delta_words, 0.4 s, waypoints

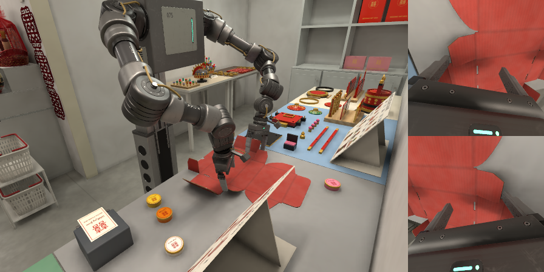R 77 518 724, 16 96 22, -33 27 -90, 110. L 226 518 934, -16 96 -23, -75 -27 -61, 110. Base. Camera 577, -2 43 90, 100 4 0

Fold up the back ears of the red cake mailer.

R right 1 down 6 near 2 tipaway 11 tipright 8 close 4 L right 3 down 5 tipnear 11 tipleft 8 close 4 B500500500
